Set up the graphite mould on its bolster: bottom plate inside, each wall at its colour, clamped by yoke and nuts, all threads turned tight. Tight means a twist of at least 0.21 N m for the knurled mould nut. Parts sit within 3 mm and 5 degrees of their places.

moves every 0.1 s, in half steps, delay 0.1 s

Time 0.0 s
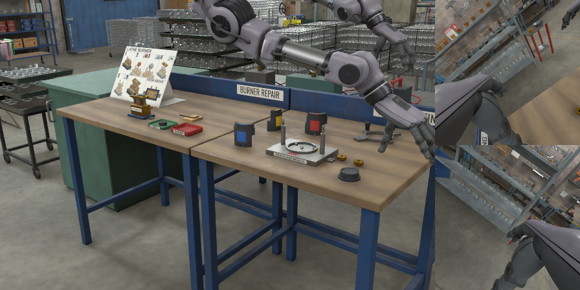C520 R608591487509600501580493440096t515488623i526605624m505606625r484606622l460602603e509517520 L639564609500600500425500567096t515512623i526395624m505394625r484394622l460398603e569492684

hold
R488508494500504500500
R470518487500508500500
R443530478500514500500
R421538471498518500500
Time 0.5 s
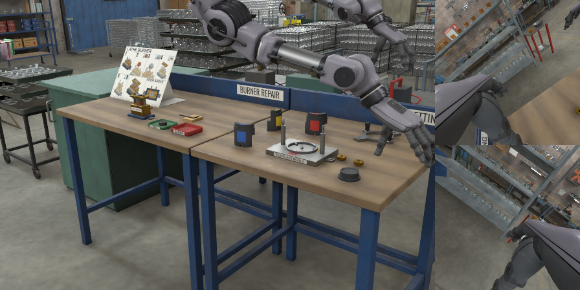C520 R603595485509600501577493436096t515488623i526605624m505606625r484606622l460602603e504521522 L639564609500600500425500567096t515512623i526395624m505394625r484394622l460398603e569492684

R405544467498522502500
R393544466496522502500
R385538470496522502500
R379534474494522502500
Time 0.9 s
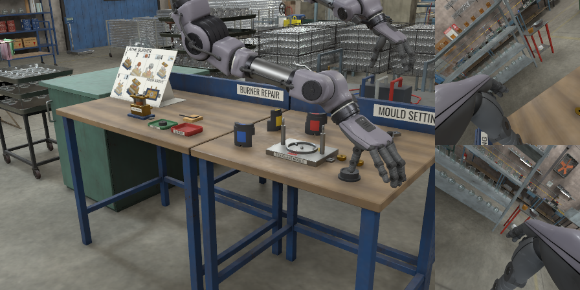C520 R581603478508600498566493425096t515488623i526605624m505606625r484606622l460602603e489530527 L639564609500600500425500567096t515512623i526395624m505394625r484394622l460398603e569492684

R379526478494522502500
R377518482492520500500
R378510488492518500500
R374502494490518502500
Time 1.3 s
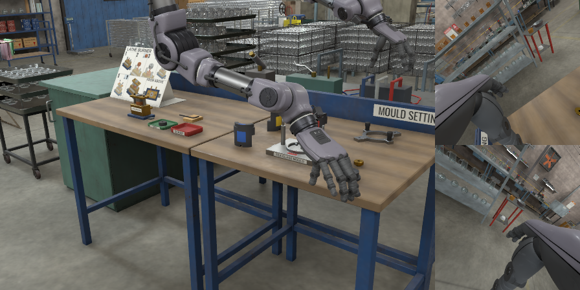C520 R556607474507599492555489417096t515488623i526605624m505606625r484606622l460602603e469536534 L639564609500600500425500567096t515512623i526395624m505394625r484394622l460398603e569492684

R376492500490516502500
R378484506490514500500
R376474510490514500500
R384462516490512498500
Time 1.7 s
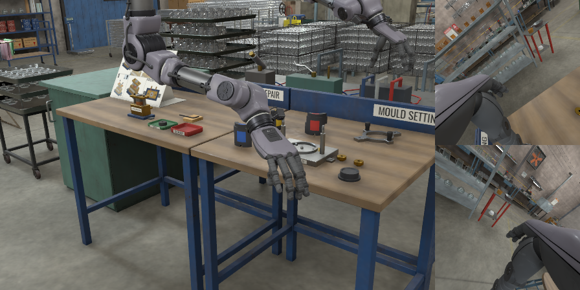C520 R530604475506599484545483412096t515488623i526605624m505606625r484606622l460602603e447536543 L639564609500600500425500567096t515512623i526395624m505394625r484394622l460398603e569492684

R391452524490510498500
R393444530490508498500
R405436533490506496500
R415428537490504494500
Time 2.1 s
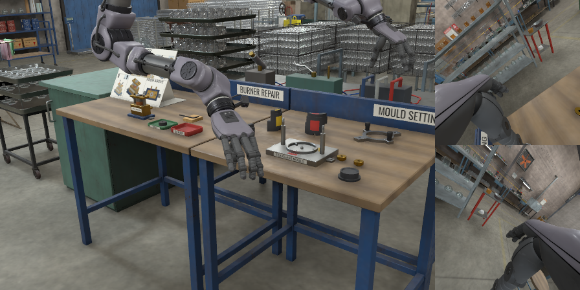C520 R508592480507597477540476411096t515488623i526605624m505606625r484606622l460602603e425529551 L639564609500600500425500567096t515512623i526395624m505394625r484394622l460398603e569492684

R433434536494502494500
R447440532496500496500
R467456523496500496500
R480472515
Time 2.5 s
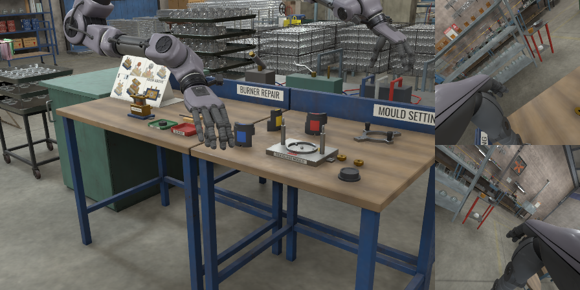C520 R497579486511596473538471412096t515488623i526605624m505606625r484606622l460602603e410520556 L639564609500600500425500567096t515512623i526395624m505394625r484394622l460398603e569492684

R490486510
R494492504
R496496502
hold
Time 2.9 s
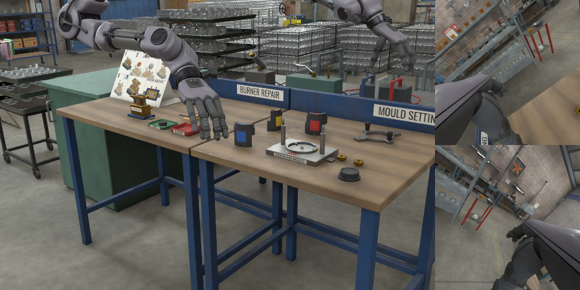C520 R495577488511595472538470412096t515488623i526605624m505606625r484606622l460602603e408518557 L639564609500600500425500567096t515512623i526395624m505394625r484394622l460398603e569492684

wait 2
Lm500502500
Lm500519499r501511501l501502501
Lm500544485r504542494l505524507
Lm500555462r505563467l511553495
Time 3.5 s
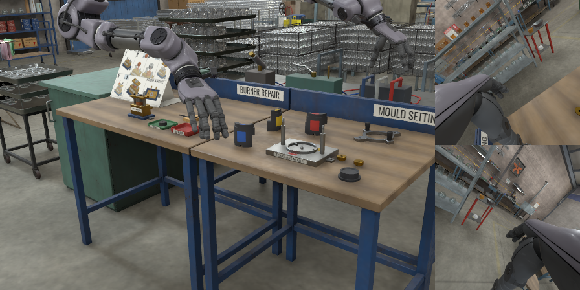C520 R495577488511596472538470412096t515488623i526605624m505606625r484606622l460602603e408518556 L639564609500600500425500567092t515512623i526395624m505415623r485409622l462404606e569492684

Li500501500m500542456r504552447l512561467
Lm500519468r501524457l507539454
Lr500504478l502511465
Li500499500m500501494r500501493l499498484
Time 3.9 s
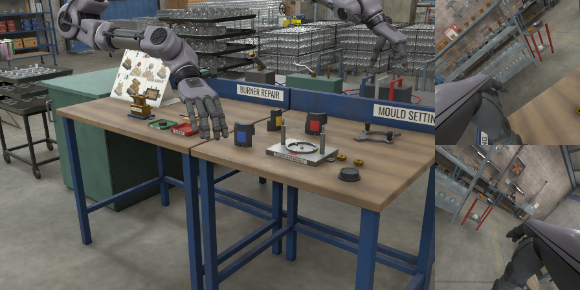C520 R495577488511595472538470412096t515488623i526605624m505606625r484606622l460602603e408518556 L639564609500600500425500567071t515512623i526396625m505457579r489460572l473463566e569492684

Lm500500495r500500495l500499494
Lr500499496l500500496 B495500500
B484500500
B468500500
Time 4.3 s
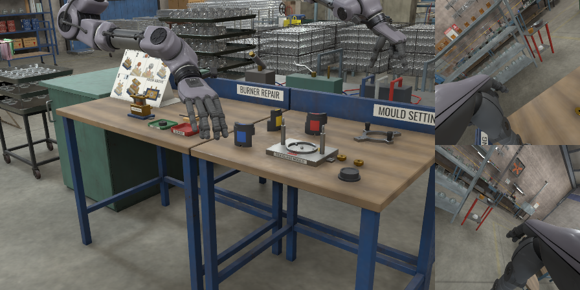C520 R494577489511595472538470412096t515488623i526605624m505606625r484606622l460602603e406518558 L638564610500600500425500567072t515512623i526395624m505457574r489460566l473462560e567492686

B453500500
B444500500
B442500500
B445500500
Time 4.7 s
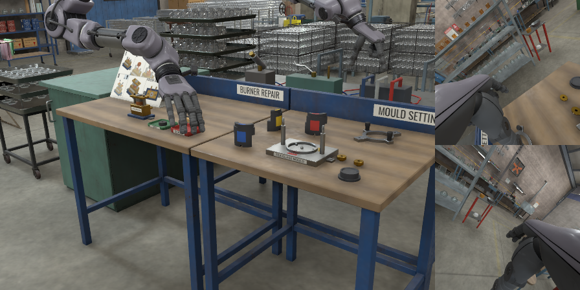C520 R478577504511596472538470412096t515488623i526605624m505606625r484606622l460602603e390518572 L621564625500600500425500567072t515512623i526395625m505457574r489460566l473462560e551492700

B455500500
B467500500
B485500500
R506498496
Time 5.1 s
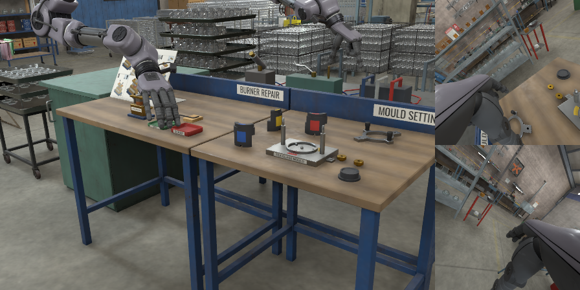C520 R467577514511596472538470412096t515488623i526605624m505606625r484606622l460602603e379518582 L610564635500600500425500567072t515512623i526395625m505457574r489460566l473462560e540492710

hold
hold
hold
hold
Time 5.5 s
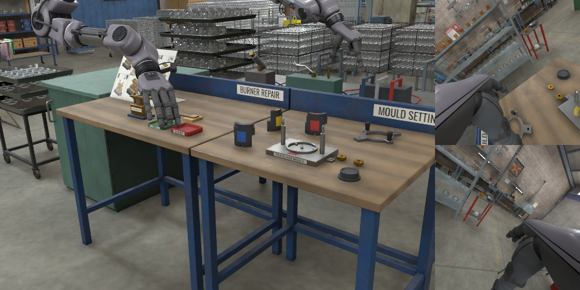C520 R468577513511595472538470412096t515488623i526605624m505606625r484606622l460602603e380518582 L611564634500600500425500567072t515512623i526395625m505457574r489460566l473462560e541492709

L497504480496498504500t500499500i500501500
L494508456492498508500t500496501i500504501
L492514428486496514500t500493501i499507501
L491518410485496519500t500491501i499510501
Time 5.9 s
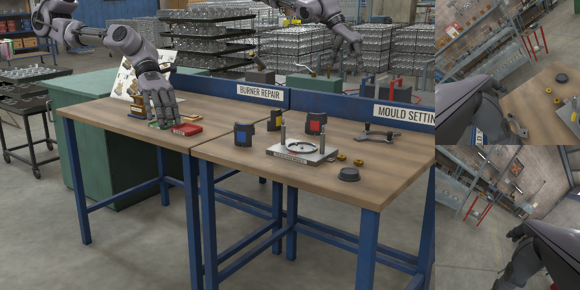C520 R467577513511595472538470412096t515488623i526605624m505606625r484606622l460602603e380518582 L610565626494600495424499565066t515509624i525399625m505457574r489460566l473462560e537504702

L488520394481494521500i500506500
L486522384479494523500t500495500i500504500
L486522386479494523500t500495500i500504500
L486522386479494521500t500489501i499511501m500500499r500500499l500500499
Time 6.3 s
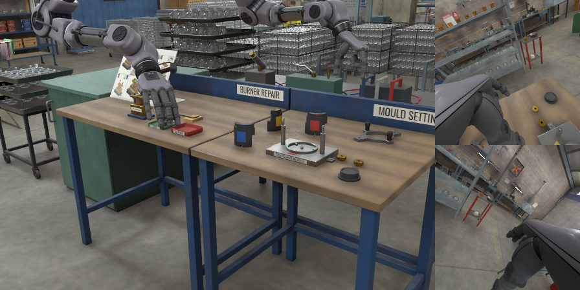C520 R467577513511595472538470412096t515488623i526605624m505606625r484606622l460602603e380518582 L607570603479596480422496563054t515500624i525407626m505457574r489460566l473462560e534523678

L486522386479494521500t500498500i500501500m500500501r500501500l500501500
L486522388479494521500t500495500i500503500m500500501r500501500
L488522390479494521500t500503499i501497499m500500501r500500501l500500501
L489522400481494519500t500502500
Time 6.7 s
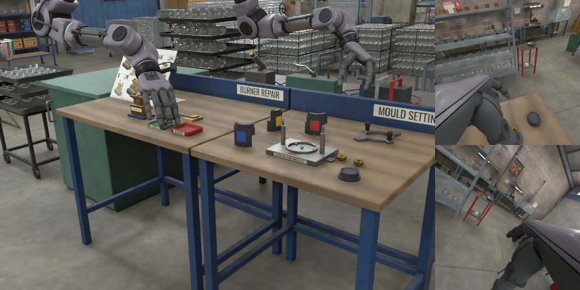C520 R467577513511595472538470412096t515488623i526605624m505606625r484606622l460602603e380518582 L603574579466587465420494560046t515495624i524412626m505457575r489460566l473463560e532531656

L489518418482496515500
L492514434486496512500
L494508456490496508500
L497504474
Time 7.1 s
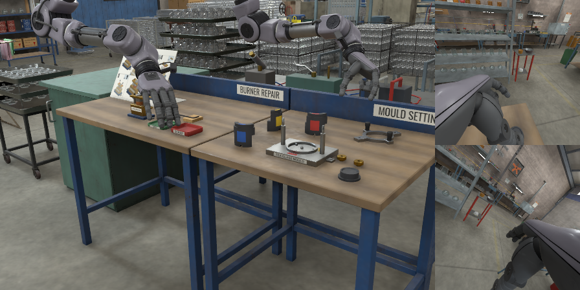C520 R467577513511595472538470412096t515488623i526605624m505606625r484606622l460602603e380518582 L601577564459580455420492559049t515498625i524410625m505457575r489460567l473462560e532532644

L498504488498498502500
L500502492
hold
L500500500
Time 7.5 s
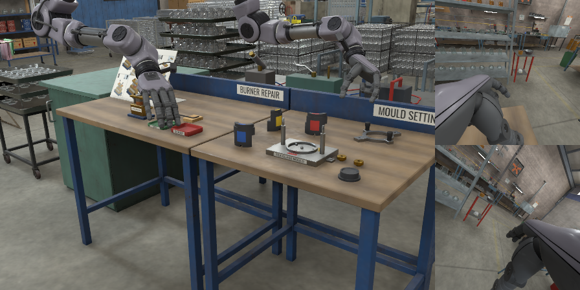C520 R467577513511596472538470412096t515488623i526605624m505606625r484606622l460602603e380518582 L601577562459579454419492558049t515498625i524410625m505457575r489460567l473462560e532532642

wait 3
R500506500e500506500 L500506500e502506502
R500518500e500518500 L500518500e502518502
R500534500e500534500 L500534500e502534502
R500544500e500544500 L500544500e500542502
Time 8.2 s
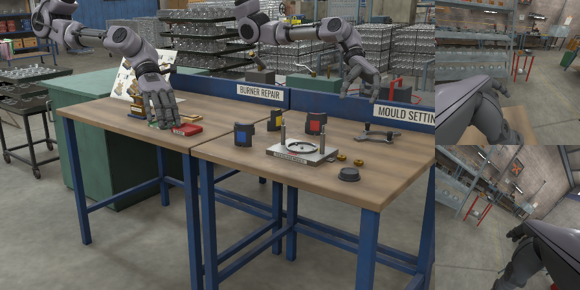C520 R467580513511596472538470412096t515488623i526605624m505606625r484606622l460602603e380521582 L601580562459579454419492558049t515498625i524410625m505457575r489460567l473462560e532535642

R500554500e504548502 L500554500e500546500
R500554500e504546502 L500554500e500544500
R500548500e502544502 L500546500e500542500
R500542500e500542500 L500542500e500542502
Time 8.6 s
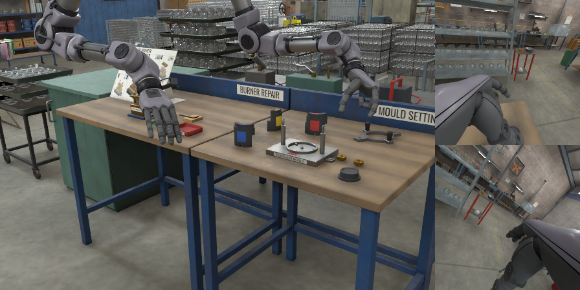C520 R467590513511595472538470412096t515488623i526605624m505606625r484606622l460602603e380531582 L601590562459579454419492558049t515498625i524410625m505457575r489460567l473462560e532544642

R500542500e500544500 L500542500e500544502
R500542500e500542500 L500542500e500544502
R500544500e500544500 L500544500e500544502
R500542500e500544500 L500542500e500544502
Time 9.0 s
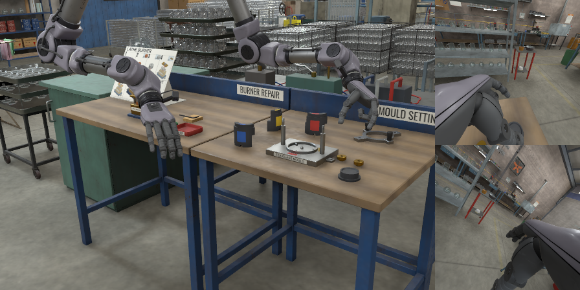C520 R467599513511595472538470412096t515488623i526605624m505606625r484606622l460602603e380540582 L601599562459579454419492558049t515498625i524410625m505457575r489460567l473462560e532553642

R500542500e500544500 L500544500e500544502
R500542500e500544500 L500544500e502544502
R500544500e500544500 L500544500e502544500
R500542500e500542500 L500540500e502542502
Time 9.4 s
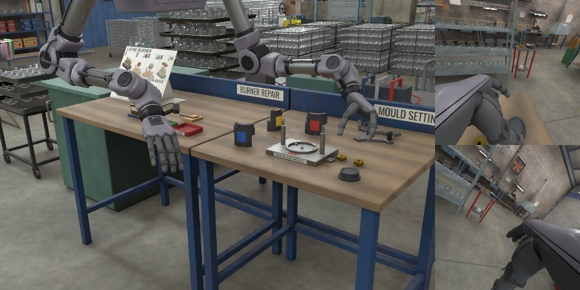C520 R468608513511595472538470412096t515488623i526605624m505606625r484606622l460602603e380549582 L601608562459579454419492558049t515498625i524410625m505457575r489460567l473462560e532562642

R500538500e498542498 L500536500e500544502
R500524500e496534498 L500524500e500536504
Le502520502
hold
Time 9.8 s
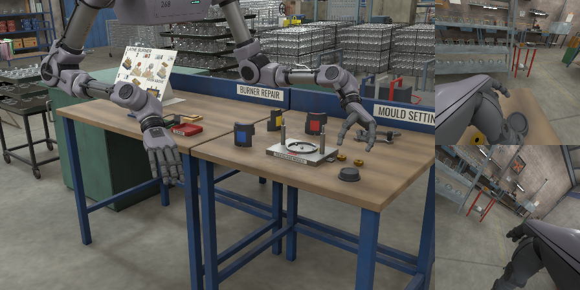C520 R467615513511596472538470412096t515488623i526605624m505606625r484606622l460602603e380556582 L601615562459579454419492558049t515498625i524410625m505457575r489460567l473462560e532569642

R500500500
hold
L500502500
L498506498
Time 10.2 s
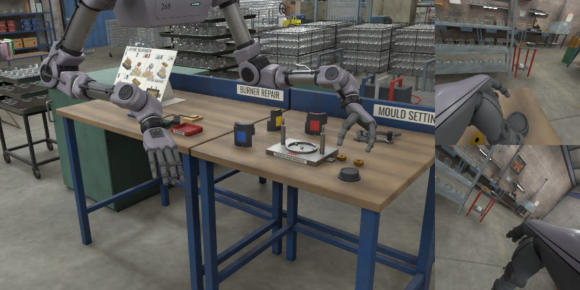C520 R467615513511596472538470412096t515488623i526605624m505606625r484606622l460602603e379555582 L601615562459579454419492558049t515498625i524410625m505457575r489460567l473462560e532569642

L492520490
L483536483
L481550479498500500500
L483554481
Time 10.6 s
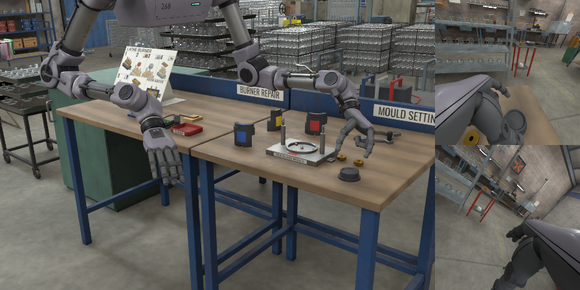C520 R467615513511595472538470412096t515488623i526605624m505606625r484606622l460602603e380555582 L598621559459579454419492558049t515498625i524410625m505457575r489460567l473462560e530570639

L487554484
L492546490
L496536496
L498524498
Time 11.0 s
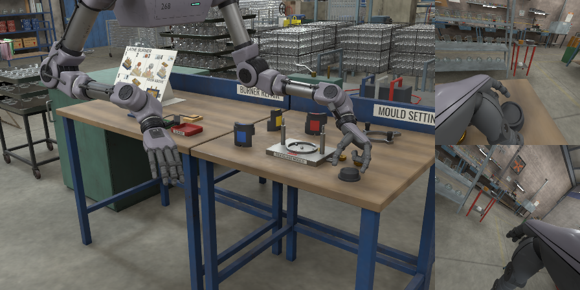C520 R467615513511595472538470412096t515488623i526605624m505606625r484606622l460602603e380555582 L596631557459578454419492558049t515498625i524410625m505457575r489460567l473462560e530570635

L500512498
L500508500
L500504500
hold
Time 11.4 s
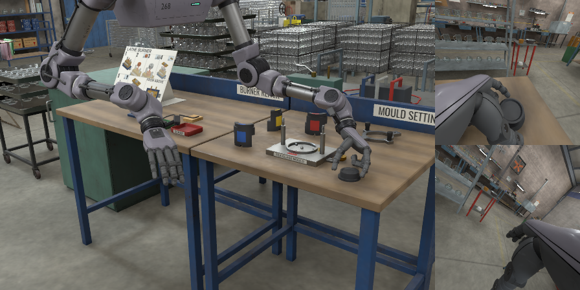C520 R467615513511595472538470412096t515488623i526605624m505606625r484606622l460602603e380555582 L596633557459579454419492558049t515498625i524410625m505457575r489460567l473462560e530569634

hold
Lt500501500i500501500
Lt500498500i500505500
Lt500494500i499508500
Lt500490500i499510500
Lt500490500i499511500
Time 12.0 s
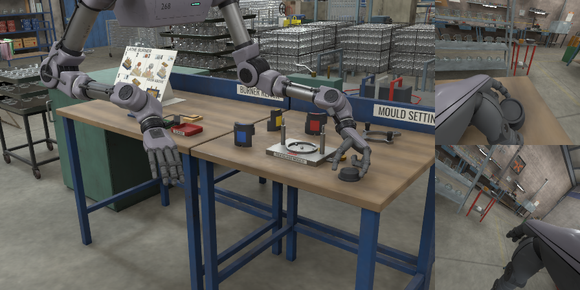C520 R467615513511595472538470412096t515488623i526605624m505606625r484606622l460602603e380555582 L596633557459579454419492558043t515494625i524416625m505457575r489460567l473462560e530569634

Lt500490500i500499500
Lt500492500i500496500
Lt500497499i499507499m500500499r500500499l500500499
Lt501492499i499517498m500500497r500500497l500500497
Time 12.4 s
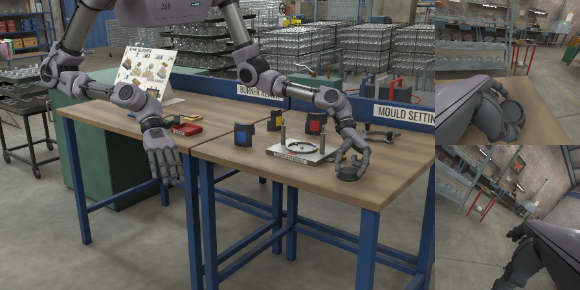C520 R467615513511596472538470412096t515488623i526605624m505606625r484606622l460602603e380555582 L596633557459579454419492558033t515484625i524417626m505457575r489460567l473462560e530569634

Lt501487498i498522497
Lt502483498i499516498m500500497r500500497
L500486502t502479497i499518497m500500497r500500497l500500498
L498464504m500500497r500500497l500500498
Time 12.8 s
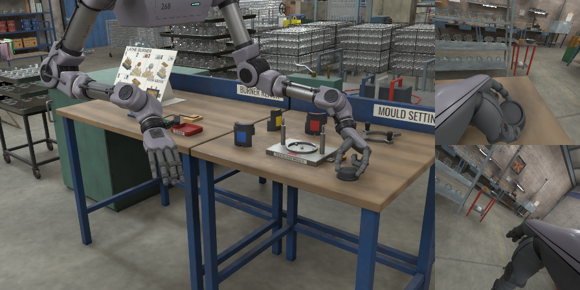C520 R467615513511595472538470412096t515488623i526605624m505606625r484606622l460602603e380555582 L596632557459579454419492558032t514486624i523423626m505456571r489460563l473462557e530569635

L496436510m500500497r500500497l500500498
L493414516500498500500m500500497r500500497l500500498
L489400524
L483390533500496500500m500500497r500499497l500499498
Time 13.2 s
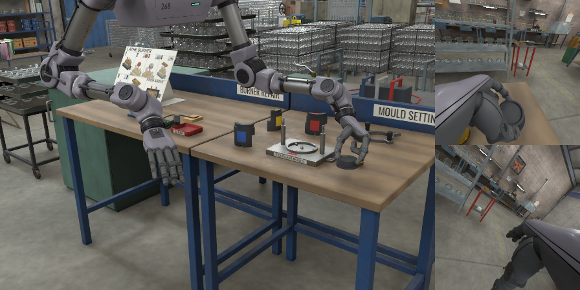C520 R467615513511596472538470412096t515488623i526605624m505606625r484606622l460602603e380555582 L595618559460579453418492557031t513486624i523423626m505456567r489460559l473462555e526571641

L479388543500494500500
L474396551500492502500t504481497m500500497l500499498
L466402565498492502500i498519496m500499498r500499499l500499498
L461414577498490502500
